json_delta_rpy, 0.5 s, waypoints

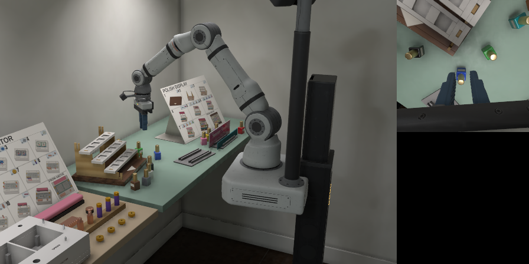R 616 -133 161, 0 0 -100, 70 -72 0, 22. Camera -242 1734 807, 29 -90 -31, -95 -31 1

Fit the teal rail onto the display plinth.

{"arm": {"position": {"x": -103.3, "y": -105.1, "z": -12.8}, "rotation": {"roll": -0.2, "pitch": 0.2, "yaw": -56.0}}}
